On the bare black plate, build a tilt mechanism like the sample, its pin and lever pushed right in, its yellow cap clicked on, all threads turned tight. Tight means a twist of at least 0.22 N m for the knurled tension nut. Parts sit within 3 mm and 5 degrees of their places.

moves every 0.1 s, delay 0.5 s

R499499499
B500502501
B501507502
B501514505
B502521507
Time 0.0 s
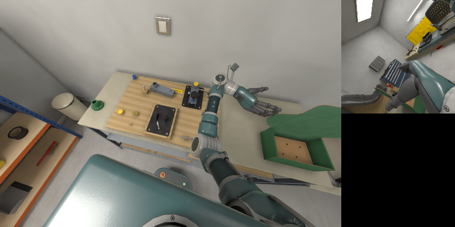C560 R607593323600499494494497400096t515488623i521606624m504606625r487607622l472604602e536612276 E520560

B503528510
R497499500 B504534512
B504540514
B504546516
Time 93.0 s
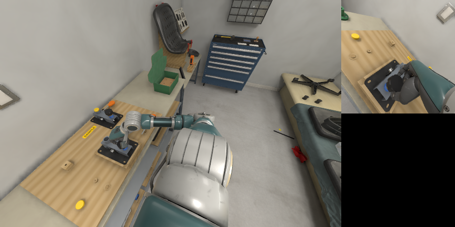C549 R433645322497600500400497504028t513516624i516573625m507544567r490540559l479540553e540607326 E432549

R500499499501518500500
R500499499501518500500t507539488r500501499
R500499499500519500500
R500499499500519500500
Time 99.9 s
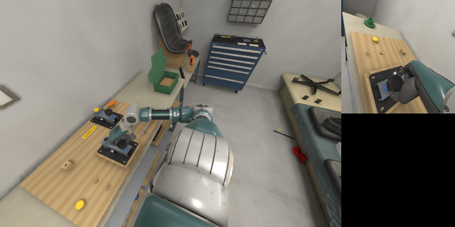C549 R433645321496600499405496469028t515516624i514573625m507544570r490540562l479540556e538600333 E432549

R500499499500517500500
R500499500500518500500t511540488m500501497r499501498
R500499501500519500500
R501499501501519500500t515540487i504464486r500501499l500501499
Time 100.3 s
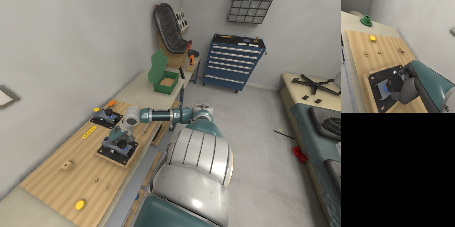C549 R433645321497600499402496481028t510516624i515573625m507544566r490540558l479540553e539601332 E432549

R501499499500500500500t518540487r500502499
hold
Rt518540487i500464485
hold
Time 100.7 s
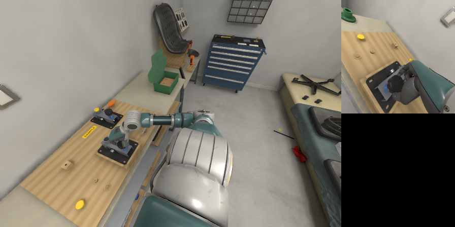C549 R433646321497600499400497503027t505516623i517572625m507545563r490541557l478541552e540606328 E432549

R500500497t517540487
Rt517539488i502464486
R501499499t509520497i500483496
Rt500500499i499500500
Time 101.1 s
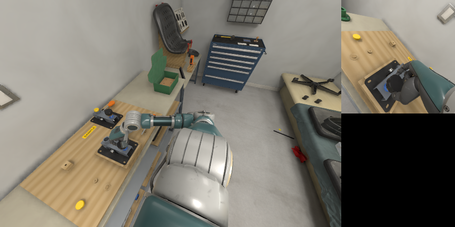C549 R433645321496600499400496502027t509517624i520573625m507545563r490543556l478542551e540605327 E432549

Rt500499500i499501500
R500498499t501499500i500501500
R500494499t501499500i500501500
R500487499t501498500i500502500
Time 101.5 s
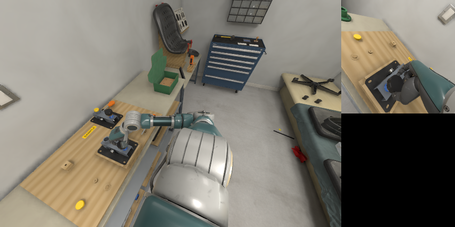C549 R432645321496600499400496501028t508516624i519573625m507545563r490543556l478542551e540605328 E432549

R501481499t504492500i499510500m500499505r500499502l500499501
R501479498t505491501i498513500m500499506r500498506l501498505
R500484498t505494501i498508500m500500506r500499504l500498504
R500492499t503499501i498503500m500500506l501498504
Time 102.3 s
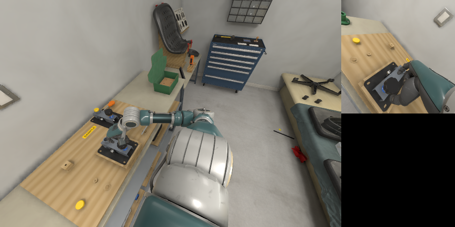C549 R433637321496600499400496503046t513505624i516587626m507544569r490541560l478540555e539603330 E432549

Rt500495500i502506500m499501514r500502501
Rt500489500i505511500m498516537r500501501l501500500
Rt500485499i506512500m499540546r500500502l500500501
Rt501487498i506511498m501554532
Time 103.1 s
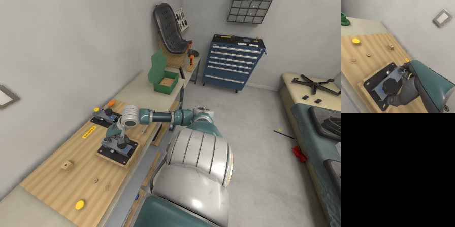C549 R433637321497600499400497503070t515495624i520599626m505560613r490541565l479539559e539603331 E432549

hold
R503499505500501500500t500510502i500495502m500496500
R507499514499502500500i500489501m500490499
R514499528498503500500t500508501i500489501m500490500e517486503
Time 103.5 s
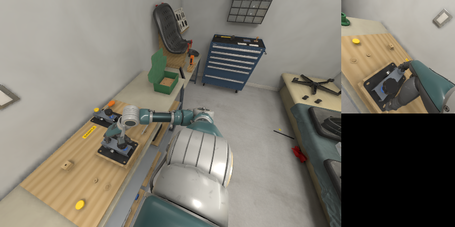C549 R433637321497600499400497503096t515487623i524606624m506606626r490540566l479539559e539603331 E432549

R520498540498504500500t500504500i500497500m500495500e522483503
R523499547497505500500i500501500m500498500
R523499549497506500500t500513501i500495501m500493500r500500498l500501499
R523499550497506500500t500502500i500500499m500499500r499500500l500500501
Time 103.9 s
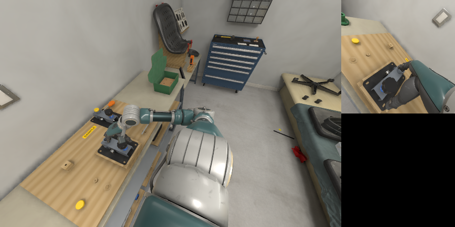C549 R434637324497600498400497504090t515495625i524600626m506601625r490540566l479539559e541601331 E432549

R523499550497506500500t500510500i500496500m500495500r500500499l500500499
R524499551497506499500t499494499i500501499m500503500r500500501l501500501
R524499551497506499500
R523500550498505500500
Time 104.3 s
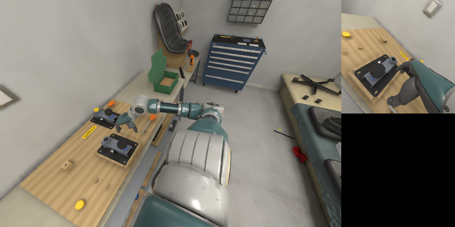C549 R443636343496600494401497511077t515502625i524595626m506593625r490540565l478539559e549594332 E432549

R522503548498505500500t500497500i500501500
R521510544497506500500
R519519539497506500500
R516530533497506500500
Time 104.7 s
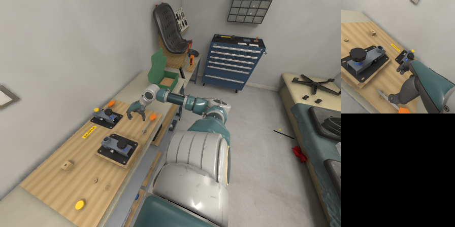C549 R453636365496599489402498520076t515502625i524593625m506594625r490540566l479539559e553591332 E432549

R514538528498506500500
R512539522498505500500
R509536516498504500500
R506525511499503501500
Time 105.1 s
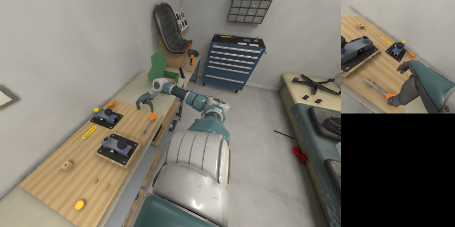C549 R461641384494599485404499528080t515499625i524594625m506595625r490540566l479539560e550591333 E432549

R504515506500502500500
R502506502
hold
hold
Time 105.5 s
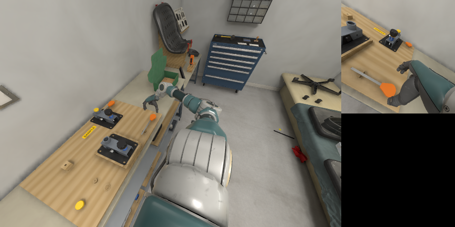C549 R466657394493598481406500535080t515499625i524594625m506595625r490540566l479539560e542597333 E432549

hold
hold
hold
hold
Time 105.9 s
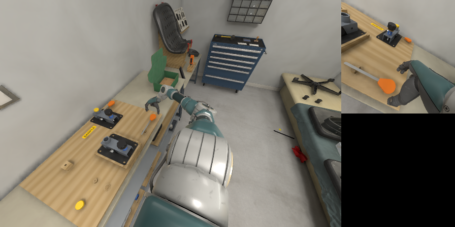C549 R467661396493598481407500536080t515499625i524594625m506595625r490540566l479539560e540599333 E432549

R501498498
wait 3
R500503498500501501500t500504500i500494500m500495500
R500508497
R501513495t500504500i500495500m500495500
R501516495t500504500i500495500m500495500
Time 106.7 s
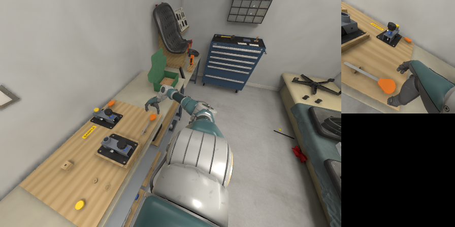C549 R467661396493598481407500536080t515499625i524594625m506595625r490540566l479539560e540599333 E432549

R500518495i500495500m500495500
R500517496t500504500i500495500m500495500
R500513497t500504500i500495500m500495500
R500507497i500495500m500495500
R501503497t500504500i500495500m500495500
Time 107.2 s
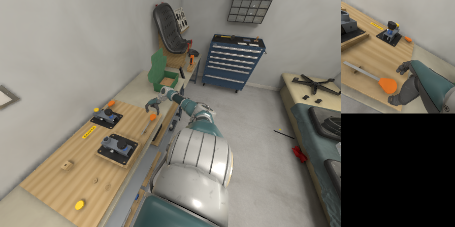C549 R467665395492598481407499537070t515504625i524588625m506589625r490540566l479539560e539601331 E432549

R501500498t500504500i500495500m500495500
Rt500504500i500495500m500495500
Rt500504500i500495500m500495500
Rt500504500i500495500m500495500
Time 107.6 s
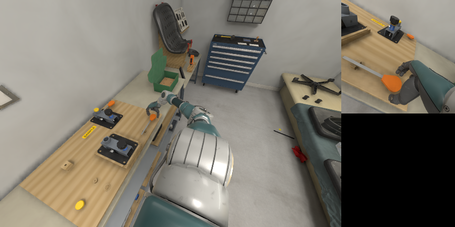C549 R467672395492598481407499537059t515508625i524581625m506582625r490540566l479539560e536604330 E432549

Rt500505500i500495500m500495500
Rt500499500i500501500m500495500
Rt500502500i500499500m500499500
Rt501515498i499493499m500495498r500500499l500500499
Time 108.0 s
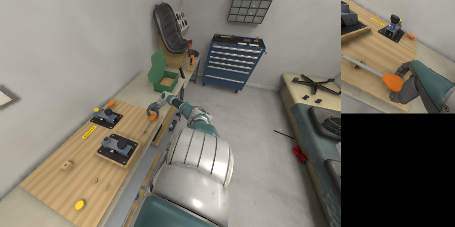C549 R467673394492598481407499537047t515513625i524574625m506575625r490540566l479539560e536604330 E432549

Rt502529494i499486497m500489496r500500497l500500497
Rt503536490i498483495m500484494
Ri498482495r500500497l501500497
Rt503536490i498480495m499482494r500500497
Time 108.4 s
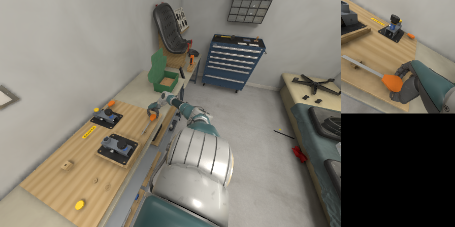C549 R467673394492598481407499537044t515513625i524573626m506572626r490540566l479539560e536604330 E432549

Rr500500497l501501498
Rr500500497l500500498
hold
R501496499t504536489r500501497l500500498
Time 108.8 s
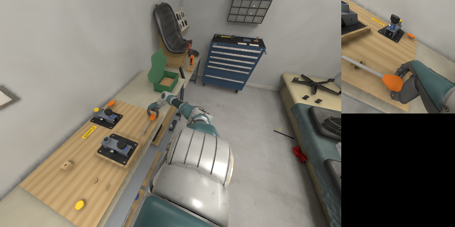C549 R467673394492598481407499537040t515516624i524572625m506571625r490540563l479539557e536604330 E432549

R501493499
R501488498
R500484498r499501499l500501499
R500480498
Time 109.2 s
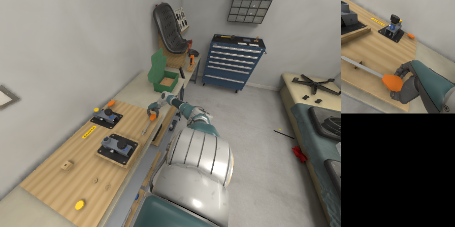C549 R467673394492598481407499537040t514516625i525571626m505570625r490540559l479539554e536604330 E432549

R501481498
R501485499r500501499l500501499
R500491499
R500495499
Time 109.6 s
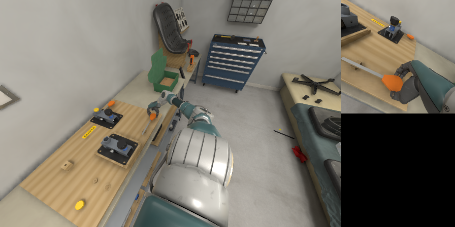C549 R466668394492598481407499537040t514516624i525571626m505570625r490541557l479540552e538603330 E432549

hold
hold
hold
R495499497499500500500
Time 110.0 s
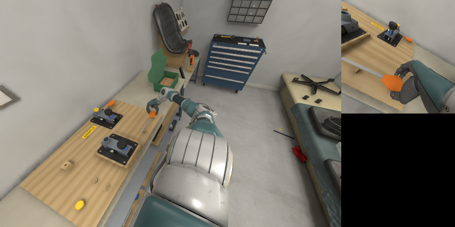C549 R467663395492598481407499537040t514516624i525571626m505570625r490542556l478541551e540600331 E432549

R488499496
R476498495499501500500
R466498494t505536489i496480494r500501499
R459498493499501500500
R456498493499501500500
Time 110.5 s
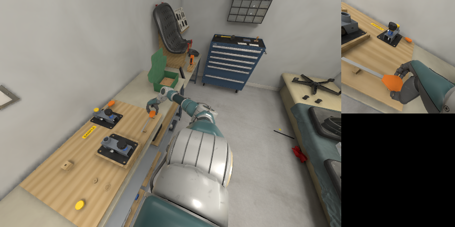C549 R466663394492598480407500537040t514516624i525571626m505570625r490542556l478542551e540600332 E432549

R455498493499501500500
R455498493499501501500
R456498492499501501500
R458498492499501500500
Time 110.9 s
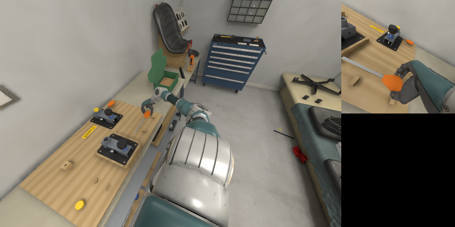C549 R453663392492597479408501538040t515516624i523572626m505570625r490543556l478542551e531602333 E432549

R469502491499501500500
R481507490t502536489
R492508490
R498505493
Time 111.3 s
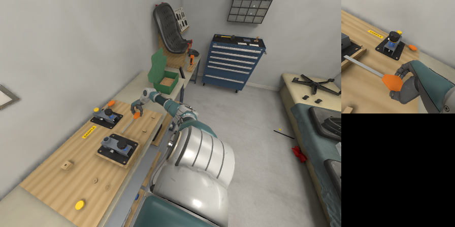C549 R433662390491597477408501539040t516516624i523572626m505570625r490543556l478542551e516603334 E432549

R500502496
hold
hold
hold
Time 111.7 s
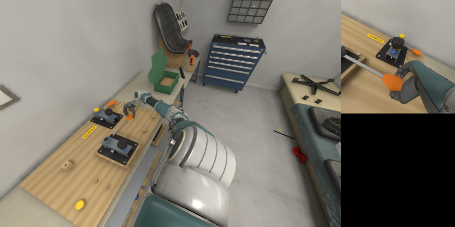C549 R423665386491597476408502540040t516516624i523572626m505570625r490543556l478542551e508605333 E432549

hold
R502499498501499501500t501536489m501484493
R502499498501497501500
R501499498501497501500
R500499498501497502500
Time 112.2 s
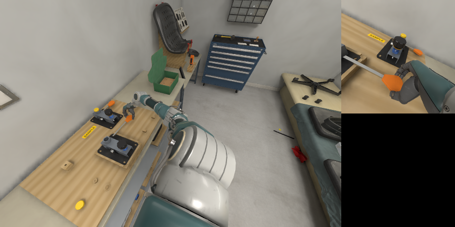C549 R423666386491597476408502540040t515516624i523572626m505570625r490543556l478542551e508605332 E432549

hold
hold
hold
hold
Rt505536490i498480494m500483494
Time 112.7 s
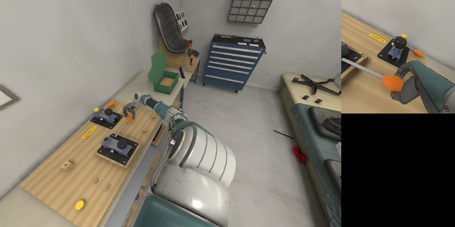C549 R423666386491597477407500537040t513516624i523572626m506571625r490543556l478542551e508605332 E432549

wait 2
R501498499500501500500
R501498499499502499500
R501498499499503499500
R501498498499504500500
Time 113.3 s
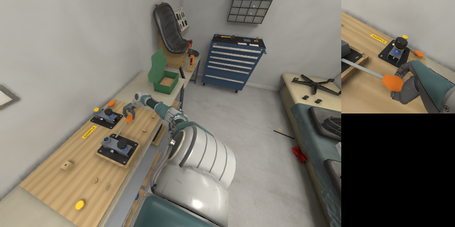C549 R423666386490597478407499536040t513516624i524571626m506570625r490543556l478542551e508606332 E432549

R501498498499503500500
R501498499500502500500
R501498499500501500500
hold
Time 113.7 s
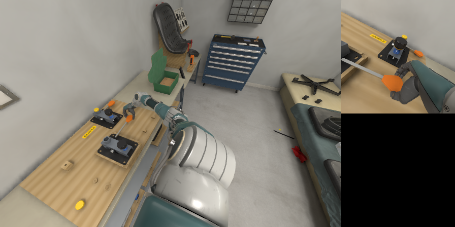C549 R423666386490597477407500537040t514516624i524571626m506570625r490543556l478542551e508605332 E432549

hold
hold
hold
R499498494
